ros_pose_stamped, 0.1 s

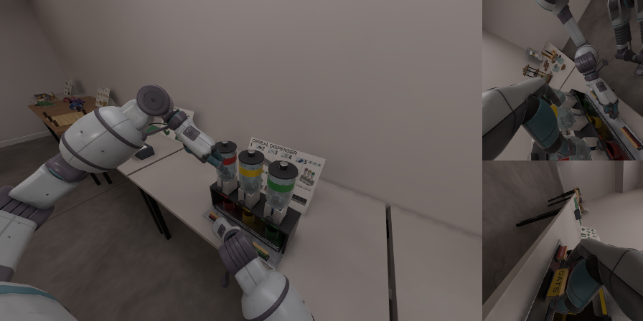R 549 220 67, 63 -11 -77, 25 96 7, 44, tips 21 12 153, 22 97 155, 9 55 79. L 576 302 363, 42 -12 -90, 26 97 -1, 60, tips 21 -3 153, 21 -112 155, 9 -54 92. Base. Camera 194 35 688, 76 33 -56, 39 -92 0
right_pose: {position: {x: 0.5486, y: 0.2203, z: 0.0671}, orientation: {x: 0.132, y: 0.931, z: -0.010, w: 0.341}}
right_gripper: {position: 0.0435}
right_thumb: {thumb_x: 0.0215, thumb_y: 0.0124, thumb_z: 0.1534}
right_index: {index_x: 0.0216, index_y: 0.0972, index_z: 0.1547}
right_middle: {middle_x: 0.0086, middle_y: 0.0555, middle_z: 0.0790}
left_pose: {position: {x: 0.5764, y: 0.3025, z: 0.3634}, orientation: {x: 0.126, y: 0.966, z: -0.033, w: 0.223}}
left_gripper: {position: 0.0597}
left_thumb: {thumb_x: 0.0210, thumb_y: -0.0032, thumb_z: 0.1532}
left_index: {index_x: 0.0209, index_y: -0.1123, index_z: 0.1546}
left_middle: {middle_x: 0.0087, middle_y: -0.0543, middle_z: 0.0924}
base: {forward: 0.0000, left: 0.0000, turn_left: 0.000}

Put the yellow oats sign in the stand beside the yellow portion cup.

right_pose: {position: {x: 0.5529, y: 0.2204, z: 0.0632}, orientation: {x: 0.133, y: 0.930, z: -0.013, w: 0.342}}
right_gripper: {position: 0.0280}
right_thumb: {thumb_x: 0.0222, thumb_y: 0.0278, thumb_z: 0.1525}
right_index: {index_x: 0.0233, index_y: 0.0825, index_z: 0.1528}
right_middle: {middle_x: 0.0086, middle_y: 0.0547, middle_z: 0.0796}
left_pose: {position: {x: 0.5763, y: 0.3026, z: 0.3634}, orientation: {x: 0.126, y: 0.966, z: -0.033, w: 0.223}}
left_gripper: {position: 0.0603}
left_thumb: {thumb_x: 0.0210, thumb_y: -0.0033, thumb_z: 0.1532}
left_index: {index_x: 0.0209, index_y: -0.1125, index_z: 0.1546}
left_middle: {middle_x: 0.0087, middle_y: -0.0543, middle_z: 0.0925}
base: {forward: 0.0000, left: -0.0001, turn_left: 0.000}
